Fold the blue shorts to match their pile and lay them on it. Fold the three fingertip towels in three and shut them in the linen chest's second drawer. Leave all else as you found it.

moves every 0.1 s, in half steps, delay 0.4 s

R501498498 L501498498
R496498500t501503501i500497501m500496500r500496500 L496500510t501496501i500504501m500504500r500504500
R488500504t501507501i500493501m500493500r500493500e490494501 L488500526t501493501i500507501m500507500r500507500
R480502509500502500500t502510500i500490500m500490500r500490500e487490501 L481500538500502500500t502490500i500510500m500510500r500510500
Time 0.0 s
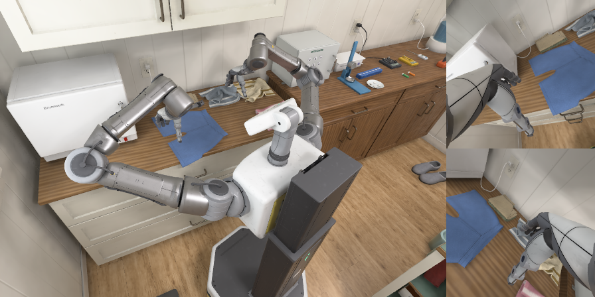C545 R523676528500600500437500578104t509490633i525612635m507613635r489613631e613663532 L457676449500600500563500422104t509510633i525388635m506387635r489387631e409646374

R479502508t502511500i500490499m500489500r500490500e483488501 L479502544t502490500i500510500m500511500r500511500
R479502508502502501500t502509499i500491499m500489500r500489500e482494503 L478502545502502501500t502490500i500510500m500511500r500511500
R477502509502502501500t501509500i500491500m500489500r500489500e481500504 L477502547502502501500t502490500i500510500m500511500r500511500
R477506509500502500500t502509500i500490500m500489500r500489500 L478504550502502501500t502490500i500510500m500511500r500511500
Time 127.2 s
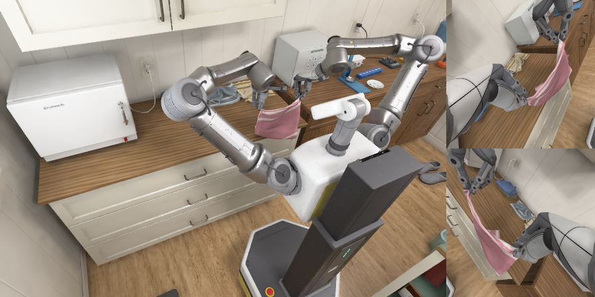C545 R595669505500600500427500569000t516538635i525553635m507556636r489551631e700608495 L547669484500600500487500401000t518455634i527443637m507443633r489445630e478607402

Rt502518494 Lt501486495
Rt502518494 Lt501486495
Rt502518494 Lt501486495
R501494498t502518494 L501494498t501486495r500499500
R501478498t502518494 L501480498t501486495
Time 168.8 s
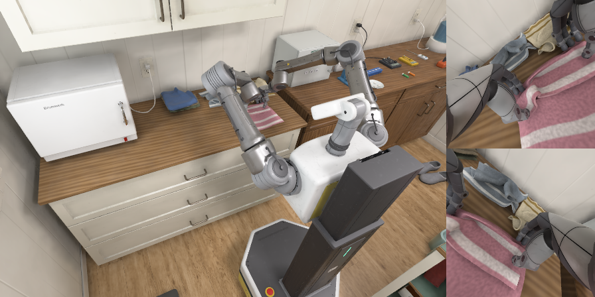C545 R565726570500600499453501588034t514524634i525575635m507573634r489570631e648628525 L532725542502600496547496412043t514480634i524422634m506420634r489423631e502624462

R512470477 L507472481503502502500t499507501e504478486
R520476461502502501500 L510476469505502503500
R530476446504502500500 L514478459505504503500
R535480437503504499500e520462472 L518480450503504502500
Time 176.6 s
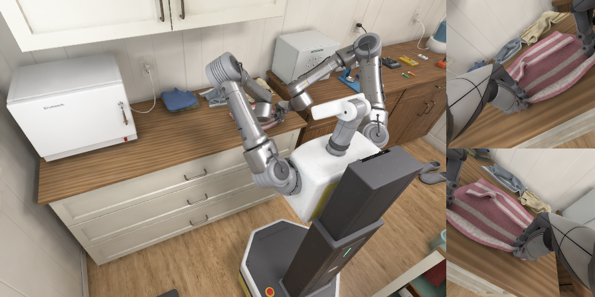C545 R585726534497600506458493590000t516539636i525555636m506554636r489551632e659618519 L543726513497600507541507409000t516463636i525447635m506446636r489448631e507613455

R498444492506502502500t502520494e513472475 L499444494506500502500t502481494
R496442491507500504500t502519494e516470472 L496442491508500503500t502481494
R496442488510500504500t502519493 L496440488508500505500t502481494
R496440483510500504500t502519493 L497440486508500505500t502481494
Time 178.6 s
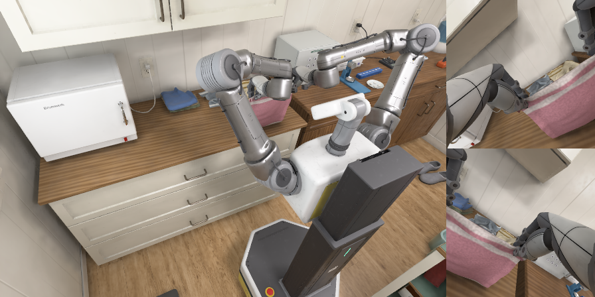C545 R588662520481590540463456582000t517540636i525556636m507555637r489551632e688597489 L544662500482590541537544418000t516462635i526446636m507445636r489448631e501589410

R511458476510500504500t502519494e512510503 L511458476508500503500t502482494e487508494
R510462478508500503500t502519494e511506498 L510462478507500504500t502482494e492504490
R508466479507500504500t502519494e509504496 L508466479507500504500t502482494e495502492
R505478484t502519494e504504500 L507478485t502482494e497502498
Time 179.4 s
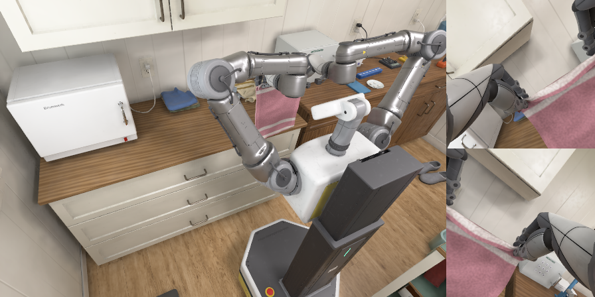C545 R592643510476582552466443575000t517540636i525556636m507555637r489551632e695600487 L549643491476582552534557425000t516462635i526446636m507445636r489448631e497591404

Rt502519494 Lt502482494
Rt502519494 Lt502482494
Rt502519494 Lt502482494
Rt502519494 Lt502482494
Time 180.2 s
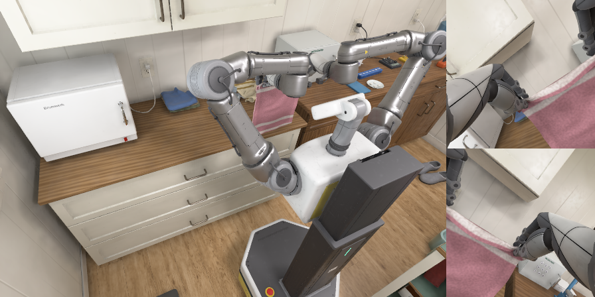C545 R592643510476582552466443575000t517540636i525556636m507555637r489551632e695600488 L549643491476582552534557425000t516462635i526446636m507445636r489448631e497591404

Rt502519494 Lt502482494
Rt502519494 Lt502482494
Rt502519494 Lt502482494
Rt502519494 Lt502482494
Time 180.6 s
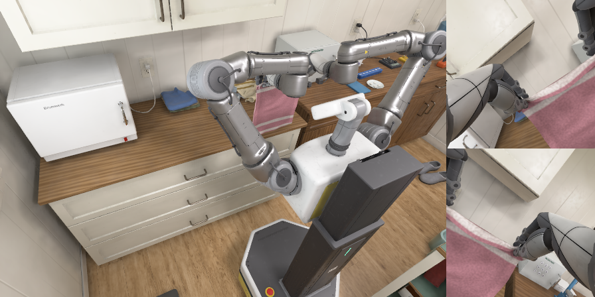C545 R592643510476582552466443575000t517540636i525556636m507555637r489551632e695600488 L549643491476582552534557425000t516462635i526446636m507445636r489448631e497591404

Rt502519494 Lt502482494
Rt502519494 Lt502482494
Rt502519494 Lt502482494
Rt502519494 Lt502482494
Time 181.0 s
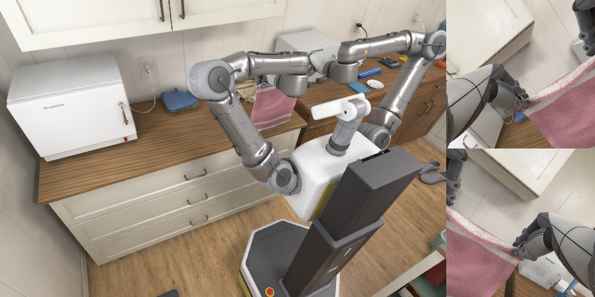C545 R592643510476582552466443575000t517540636i526555636m507555637r489551632e695600488 L549643491476582552534557425000t516462635i526446636m507445636r489448631e497591404

Rt502519494 Lt502482494
Rt502519494 Lt502482494
Rt502519494 Lt502482494
Rt502519494 Lt502482494
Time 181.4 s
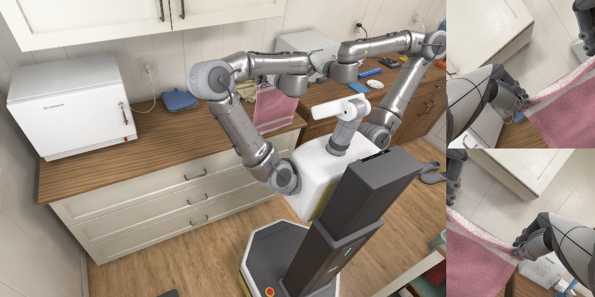C545 R592643510476582552466443575000t517540636i526555636m507555637r489551632e695600488 L549643491476582552534557425000t516462635i526446636m507445636r489448631e497591404

Rt502519494 Lt502482494
Rt502519494 Lt502482494
Rt502519494 Lt502482494
Rt502519494 Lt502482494
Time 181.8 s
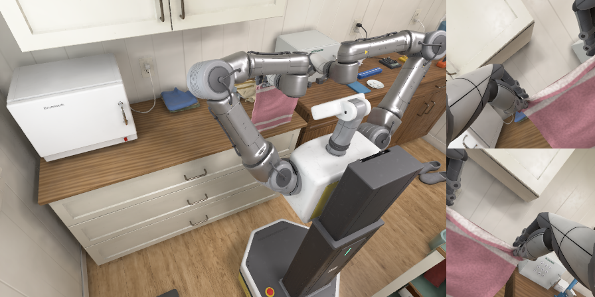C545 R592643510476582552466443575000t517540636i526555636m507555637r489551632e695600488 L549643491476582552534557425000t516462635i526446636m507445636r489448631e497591404

Rt502519494 Lt502482494
Rt502519494 Lt502482494
Rt502519494 Lt502482494
Rt502519494 Lt502482494
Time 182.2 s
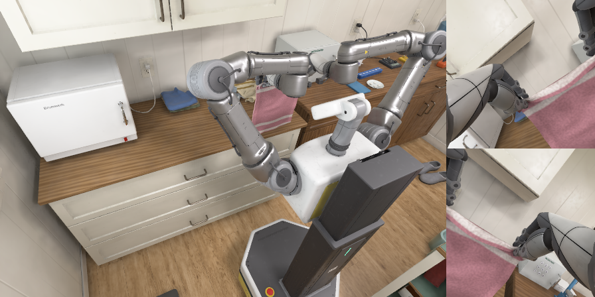C545 R592643510476582552466443575000t517540636i526555636m507555637r489551632e695600488 L549643491476582552534557425000t516462635i526446636m507445636r489448631e497591404

Rt502519494 Lt502482494
Rt502519494 Lt502482494
Rt502519494 Lt502482494
Rt502519494 Lt502482494
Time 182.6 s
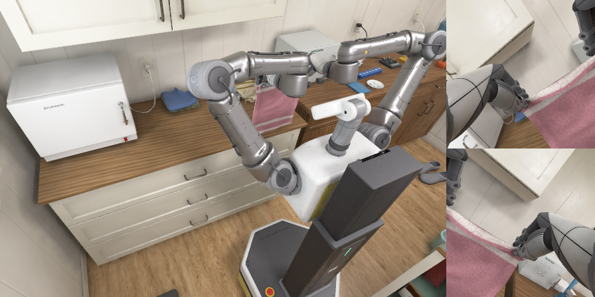C545 R592643510476582552466443575000t517540636i526555636m507555637r489551632e695600488 L549643491476582552534557425000t516462635i526446636m507445636r489448631e497591404

Rt502519494 Lt502482494
Rt502519494 Lt502482494
Rt502519494 Lt502482494
Rt502519494 Lt502482494
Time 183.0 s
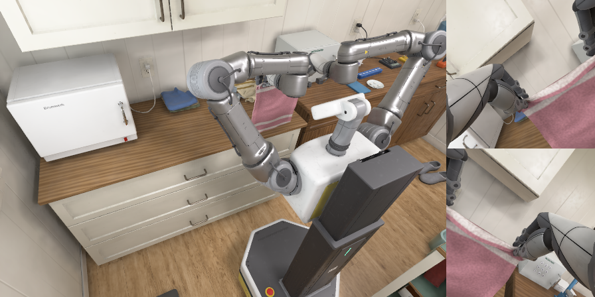C545 R592643510476582552466443575000t517540636i526555636m507555637r489551632e695600488 L549643491476582552534557425000t516462635i526446636m507445636r489448631e497591404

Rt502519494 Lt502482494
Rt502519494 Lt502482494
Rt502519494 Lt502482494
Rt502519494 Lt502482494
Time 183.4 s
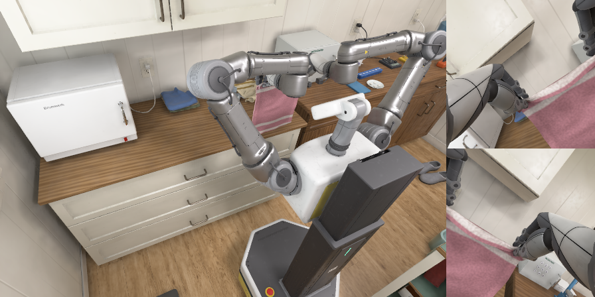C545 R592643510476582552466443575000t517540636i526555636m507555637r489551632e695600488 L549643491476582552534557425000t516462635i526446636m507445636r489448631e497591404

Rt502519494 Lt502482494
Rt502519494 Lt502482494
Rt502519494 Lt502482494
Rt502519494 Lt502482494
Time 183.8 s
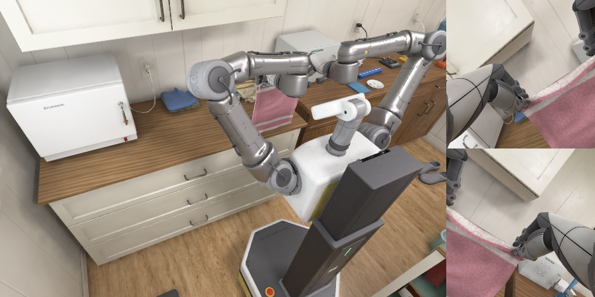C545 R592643510476582552466443575000t517540636i526555636m507555637r489551632e695600488 L549643491476582552534557425000t516462635i526446636m507445636r489448631e497591404

Rt502519494 Lt502482494
Rt502519494 Lt502482494
Rt502519494 Lt502482494
Rt502519494 Lt502482494
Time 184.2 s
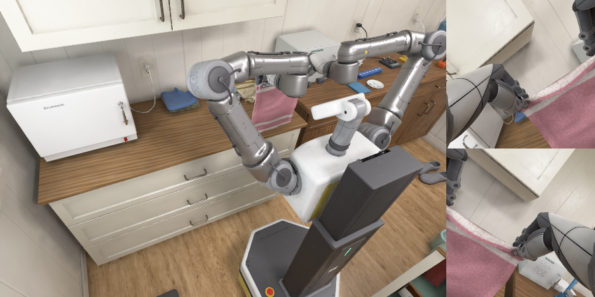C545 R592643510476582552466443575000t517540636i526555636m507555637r489551632e695600488 L549643491476582552534557425000t516462635i526446636m507445636r489448631e497591404

Rt502519494 Lt502482494
Rt502519494 Lt502482494
Rt502519494 Lt502482494
Rt502519494 Lt502482494
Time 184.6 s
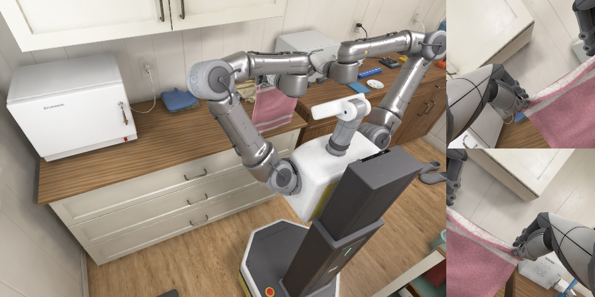C545 R592643510476582552466443575000t517540636i526555636m507555637r489551632e695600488 L549643491476582552534557425000t516462635i526446636m507445636r489448631e497591404

Rt502519494 Lt502482494
Rt502519494 Lt502482494
Rt502519494 Lt502482494
Rt502519494 Lt502482494
Rt502519494 Lt502482494
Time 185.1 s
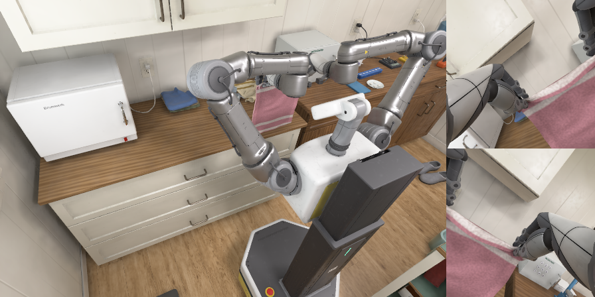C545 R592643510476582552466443575000t517540636i526555636m507555637r489551632e695600488 L549643491476582552534557425000t516462635i526446636m507445636r489448631e497591404

Rt502519494 Lt502482494
Rt502519494 Lt502482494
Rt502519494 Lt502482494
R501506491497500498500t502519494 L499508490497500498500t502482494
R500518481492500495500t502519494 L500518481492500495500t502482494
R498528477487500494500t502519494 L498526477487500494500t502482494
R497530479485500493500t502519493 L497530479485500493500t502482494
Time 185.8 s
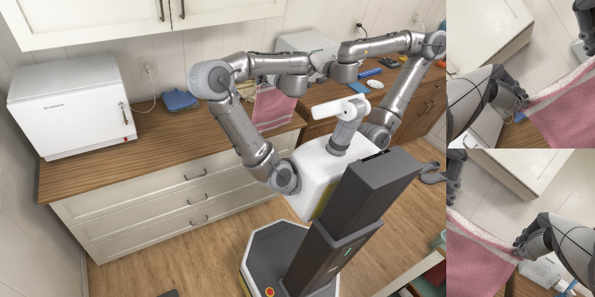C545 R592643510476582552466443575000t517540636i526555636m507555637r489551632e695600488 L549643491476582552534557425000t516462635i526446636m507445636r489448631e497591404

R497532486484500492500t502519493 L497534486484500492500t502482494
R498536492482500491500t502519493 L500536493483500494500t502482494
R497542501481500493500t502520493 L497540501483500494500t502481494
R497544508483500494500t502520494 L496544507484500492500t502481494
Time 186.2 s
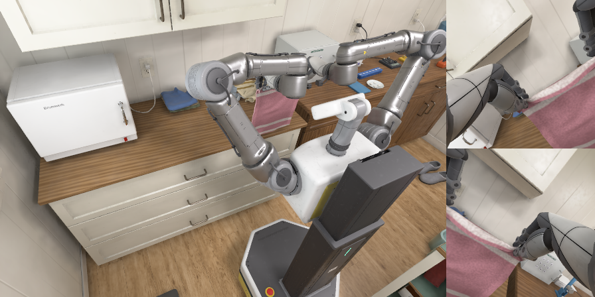C545 R592648507479586546464450578000t517539636i525555636m507555637r489551632e693599489 L548648487479586546536550421000t516462635i526446636m507445636r489448631e494593404

R495542511485500493500t502520494e487508520 L495544511484500492500t502481494e491512525
R493538515485500493500t502520494e486508517 L493540515485500493500t502481494
R490532522489500495500t502520493 L489532521489500495500t502481494
R485528531492500497500t502520493 L483526530492500495500t502481494
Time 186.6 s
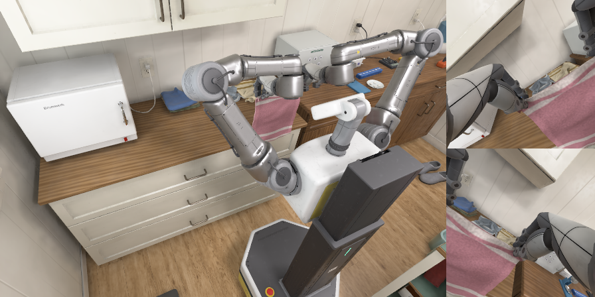C545 R591657506484593534461463584000t516539636i525554636m507554637r489551632e690601493 L548657486484593534538538416000t516462635i526446636m507445636r489448631e492596408

R481524540493500496500t502520493 L481522540493500496500t502481494
R477520547493500496500t502520493 L477522547495500497500t502481494
R478522550494500498500t502520494 L476522549495500497500t502481494
R479522548496500500500t502520494e479514525 L477522547495500497500t502481494e493518529
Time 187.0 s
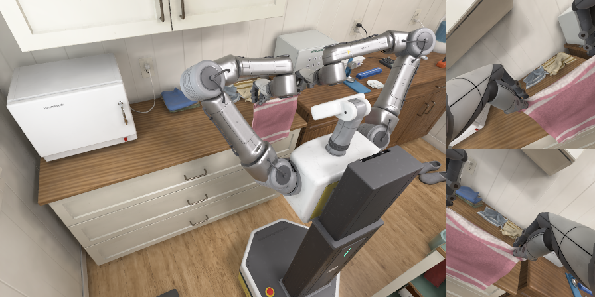C545 R590664509488596525460472587000t516539636i525555636m507555637r489551632e687602496 L546665489488596525540528413000t516462636i526446636m507445636r489448631e491598412

R480522546497500498500t502520494e479512522 L478522545497500498500t502481494
R479522544498500499500t502520493e478514524 L479522544498500499500t502481494
R479526544498500499500t502520493e477518525 L479524544498500499500t502481494
R479524544497500501500t502520493e478518524 L479526544497500498500t502481494
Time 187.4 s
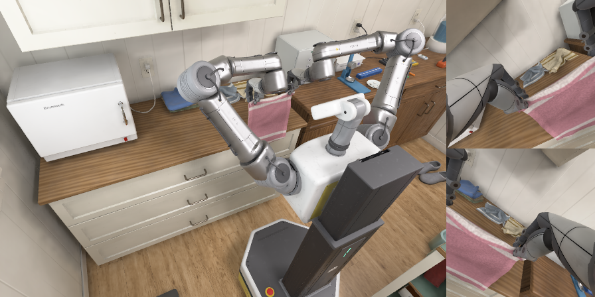C545 R584671521491598519459479589000t516539636i525554636m507554637r489551632e682606504 L541671501491598519541521411000t516462636i526446636m507446636r489448631e487603421

R479524544497500501500t502520493 L478524545t502481494
R479524544498500499500t502520493 L479524544498500499500t502481494
R479522544498500499500t502520493 L479522544498500499500t502481494
R479522544497500501500t502520494 L479522544498500499500t502481494
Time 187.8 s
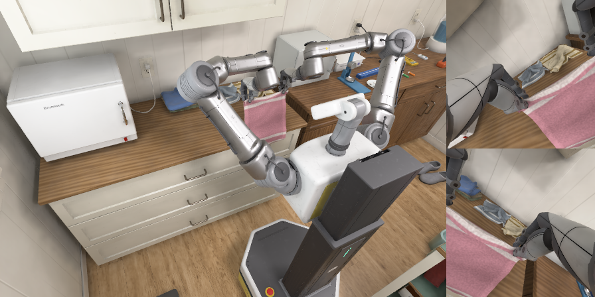C545 R580677531493598516459482590000t516539636i525554636m507554637r489551632e677610509 L536677511493598516541518411000t516462636i526446636m507446636r489448631e486607427

R481522545498500499500t503520494 L479522544498500499500t502481494
R479520544498500499500t503520494 L479520544t502481494
R480518542t503520493e475516517 L479518541500500500500t502481494
R480518542t503520493e476516515 L479518541t502481494
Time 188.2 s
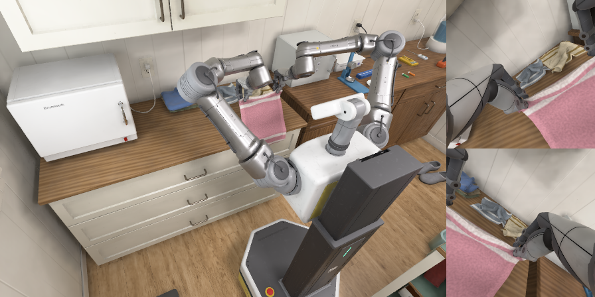C545 R575682541494599514459485590000t516539636i525554636m506554637r489551632e672614514 L532682522494599514542515410000t516462636i525446636m507446636r489448631e485612433

R481516540t503520493e475518517 L481518540t502481494
R481516540t503520494e477520518 L481518540t502481494
R482516539t503520494e477520518 L481514540t502481494
R484516537t503520494e478520517 L481514538t502481494
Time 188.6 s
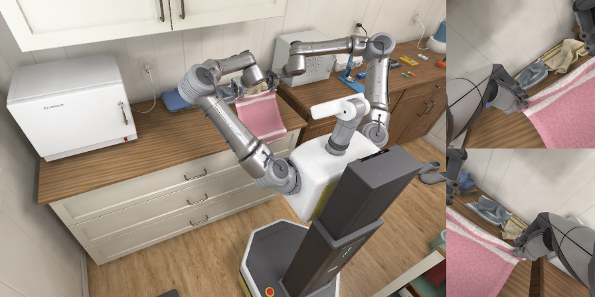C545 R571687550495599512459487590000t516539636i525554636m507554637r489551632e669617517 L528687530494599512541514410000t516462636i525446636m507446636r489448631e485616438

R482514536t503520493 L482514536t502481494
R483512534t502520493 L483514534t502481494
R484510533t502520493 L484510533t502481494
R485510531t503520494 L485510531t502481494
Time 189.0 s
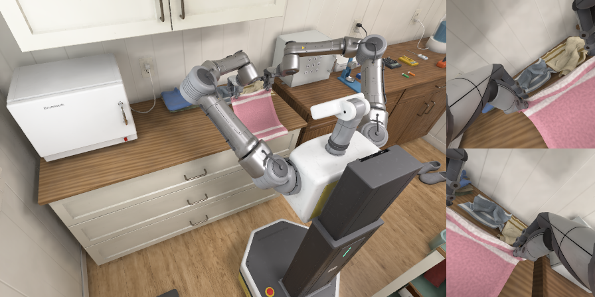C545 R566691560495599512459487590000t516539636i525554636m506554637r489551632e664620520 L523691540494599512541513410000t516462636i525446636m507446636r489448631e486620443

R488510530t503520494 L486510529t502481494e508516521
R487508527t503520494 L487510527t502481494
R491506518t503520493 L493504519t502481494
Rt502520493 Lt502481494
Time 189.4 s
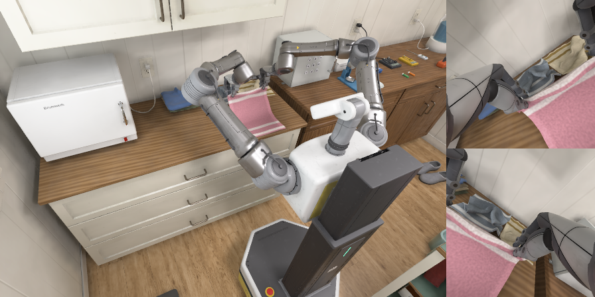C545 R562694568495599512459487590000t516539636i525554636m506554637r489551632e659624523 L519694548494599512541513410000t516462636i525446636m507446636r489448631e486624448

Rt502520493 L499498497t502481494
R502496497t502520493 Lt502481494
Rt503520494 Lt502481494
Rt503520494 Lt502481494
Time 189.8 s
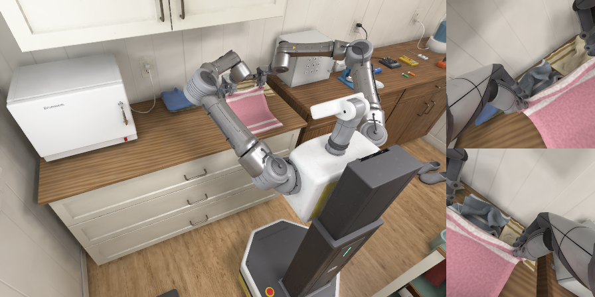C545 R560697574495599512459487590000t516539636i525554636m507554637r489551632e656627525 L517697555494599512541514410000t516462636i525446636m507446636r489448631e487627452

Rt503520494 Lt502481494
R501500498t503520493 L501500498t502481494
R503510499t502520493 L503510499t502481494
R503522502502500501500t502520493 L502520501502500501500t502481494
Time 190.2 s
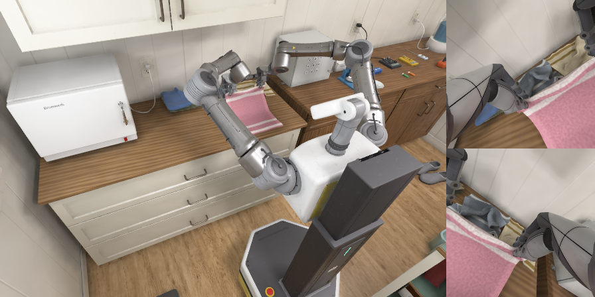C545 R560696574494599513459486590000t516539636i525554636m506554637r489551632e656627525 L516697554494599513541514410000t516462636i525446636m507446636r489448631e487627452

R503528502503500502500t502520493 L502528501t502481494
R502530501t503520494 L502530501504500500500t502481494
R503530499503500502500t503520494 L503530499t502481494
R502528497506500502500t503520494 L503528495503500502500t502481494
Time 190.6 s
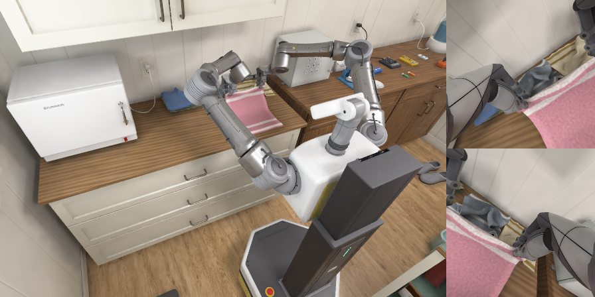C545 R560697575494599513459486590000t516539636i525554636m507554637r489551632e656628525 L517698555494599513542514410000t516462636i525446636m507446636r489448631e487628452

R506528490508500503500t502520493 L505528489508500505500t502481494
R510528480511500505500t502520493e497502501 L508528479513500506500t502481494
R514526471515500507500t502520493 L513526473515500507500t502481494
R515522465515500507500t502520493 L514522466515500507500t502481494
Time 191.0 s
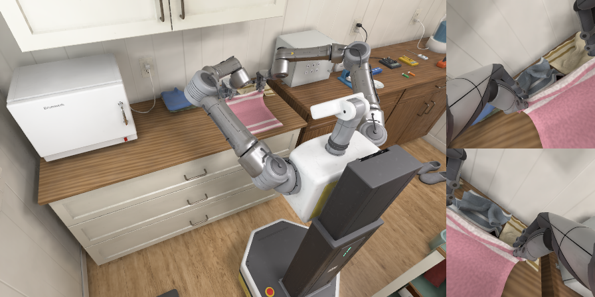C545 R560704575493599515459484590000t516539636i525554636m507554637r489551632e655630527 L517705556494599515541516410000t516462636i525446636m507446636r489448631e487630454

R515520465513500506500t502520493 L515520465513500506500t502481494
R515518465514500504500t502520493 L515518465512500508500t502481494
R517516466514500504500t502520494 L515516465512500508500t502481494
R517516466513500506500t502520494 L515516465513500506500t502481494e505504508
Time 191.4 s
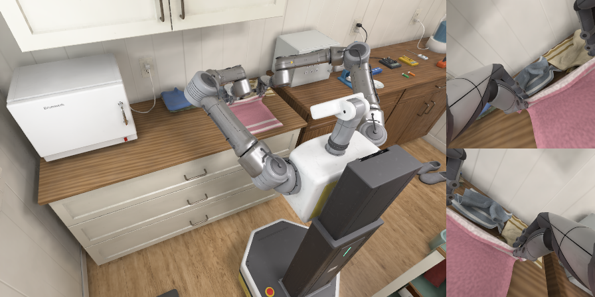C545 R562711571489596524460473588000t516539636i525554636m507554637r489551632e657631527 L519712552489596525540527413000t516462636i526446636m507446636r489448631e487631454

R514516466511500505500t502520494 L516516467511500505500t502481494e505508510
R512516470508500503500t502520493 L514516471508500505500t502481494
R510520473506500502500t502520493 L510520473507500504500t502481494
R511520476506500502500t502520493 L511520476505500503500t502481494
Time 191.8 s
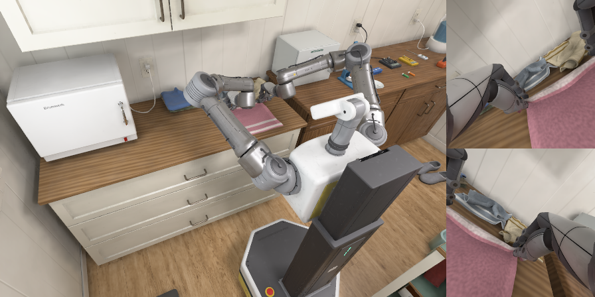C545 R565715565485593533461464585000t516539636i525554636m507554637r489551632e658632527 L521715545485593533539536415000t516462636i526446636m507445636r489448631e487631454

R510518478506500502500t502520493 L510518478505500503500t502481494
R509514482505500503500t502520493 L507514481505500503500t502481494
R505508489t502520493 L505508489t502482494
Rt502520494 Lt502482494
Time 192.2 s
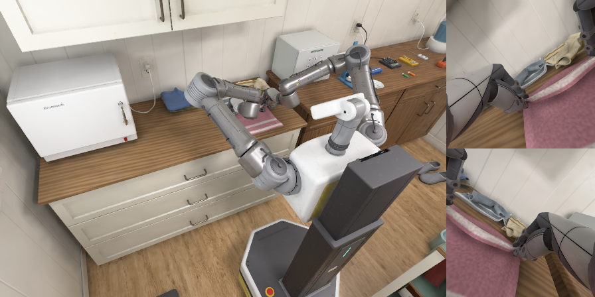C545 R568719559482590539462457582000t517539636i525555636m507555637r489551632e658635528 L524719539482590540537544418000t516462635i526446636m507445636r489448631e487633455

Rt502520494 Lt502482494
Rt502520494 Lt502482494
R501498498t502519494i498491497 Lt502482494m499505497
Rt501510496i499498499m500501498r500507501 Lt501491496i499501499m500498498r499493501
